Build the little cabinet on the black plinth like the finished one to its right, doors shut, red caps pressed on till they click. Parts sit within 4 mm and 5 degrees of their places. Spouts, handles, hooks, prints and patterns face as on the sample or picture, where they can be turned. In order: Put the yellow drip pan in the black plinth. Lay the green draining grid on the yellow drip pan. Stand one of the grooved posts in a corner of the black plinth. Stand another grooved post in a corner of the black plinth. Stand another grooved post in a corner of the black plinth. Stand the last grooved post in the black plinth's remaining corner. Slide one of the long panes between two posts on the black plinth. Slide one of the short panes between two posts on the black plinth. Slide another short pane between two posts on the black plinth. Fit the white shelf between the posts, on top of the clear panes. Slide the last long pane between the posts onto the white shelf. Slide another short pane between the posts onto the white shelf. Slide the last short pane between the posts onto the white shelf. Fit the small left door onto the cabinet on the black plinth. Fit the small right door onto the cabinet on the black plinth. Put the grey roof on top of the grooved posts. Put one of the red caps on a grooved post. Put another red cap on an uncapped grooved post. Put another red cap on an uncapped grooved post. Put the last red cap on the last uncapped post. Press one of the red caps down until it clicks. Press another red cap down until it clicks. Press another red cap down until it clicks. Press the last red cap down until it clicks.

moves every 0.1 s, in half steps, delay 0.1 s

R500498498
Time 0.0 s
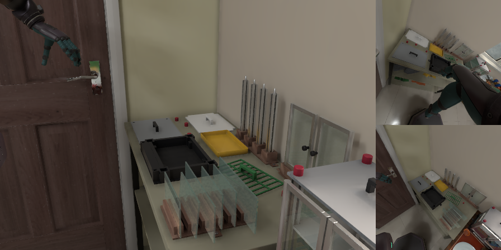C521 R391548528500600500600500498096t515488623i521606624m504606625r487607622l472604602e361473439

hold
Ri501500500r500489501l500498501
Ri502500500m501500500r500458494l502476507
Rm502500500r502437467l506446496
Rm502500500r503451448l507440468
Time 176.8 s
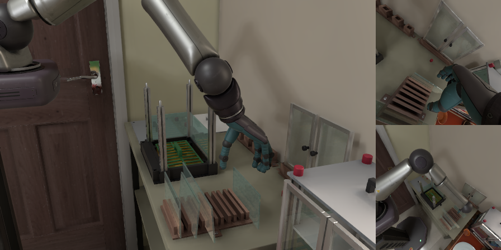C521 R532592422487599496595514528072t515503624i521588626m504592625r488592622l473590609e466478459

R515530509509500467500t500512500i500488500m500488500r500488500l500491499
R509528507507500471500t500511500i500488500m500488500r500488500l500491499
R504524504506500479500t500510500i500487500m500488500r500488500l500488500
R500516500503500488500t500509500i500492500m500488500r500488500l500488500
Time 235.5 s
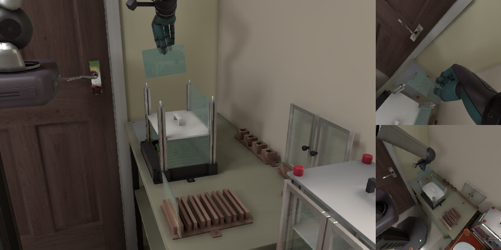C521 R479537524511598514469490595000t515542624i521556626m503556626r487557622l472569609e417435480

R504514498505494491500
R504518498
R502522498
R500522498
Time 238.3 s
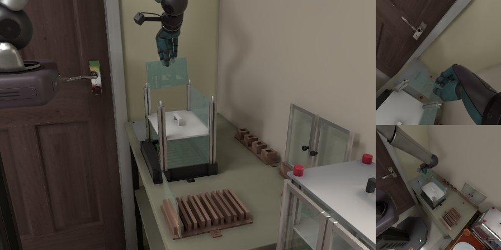C521 R482548525506599514467488594000t515542624i521556626m503556626r487557622l472569609e427440483

R506506499499500508500
hold
R498498498500500502500
hold
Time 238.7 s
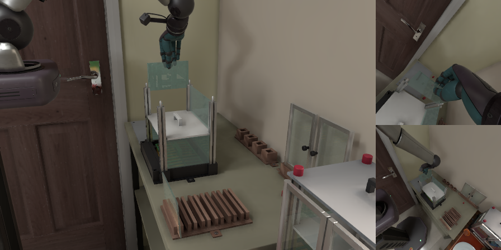C521 R483550525501599513467488594000t515542624i521556626m503556626r487557622l472569609e430443485

hold
hold
R498512498
R498528496
R498556496
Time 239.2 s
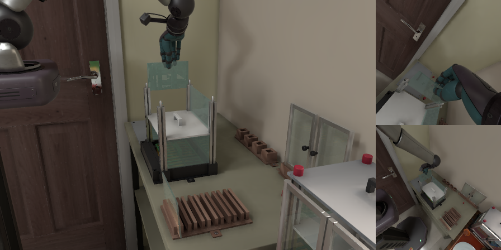C521 R483550525500599513468488594000t515542624i521556626m503556626r487557622l472569609e431443485

R500578496
R500590498
R500588498
R498572498
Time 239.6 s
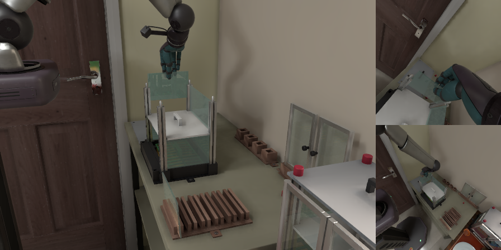C521 R483561525500599513468488594000t515542624i521556626m503556626r487557622l472569609e437448488

R498552496
R498530496
hold
hold
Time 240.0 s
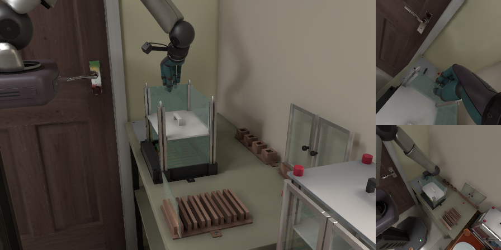C521 R483571525500599513468488594000t515542624i521556626m503556626r487557622l472569609e442453489

hold
Rt499500500i500498500m501500499
Ri500499500
Rt500499500i500501500m500501500r500501500l500501500
R498498498t500497500i500503500m499503501r500504500l500504500
R498486498t500495500i500505500m499505501r500506500l500506500
R498468498t500492500i500506500m500505500l500504500
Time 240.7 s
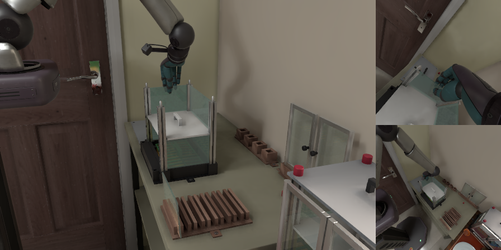C521 R483571525500599513468488594003t515540624i521558626m503558626r487559622l472571609e442453489

R499436492i500502500m501503499l500498500
R498412484500504500500m501501499r500500499l500494500
R500406460500512500500m501500499l500492500
R502418432500522500500l500493500
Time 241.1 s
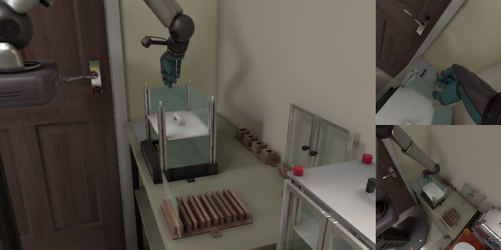C521 R483564524500599513468488594015t515532624i521562626m504563626r487563622l472571610e438449488

R504446399500534500500
R504474377498542502500
R505496365498548502500
R505504359498552502500
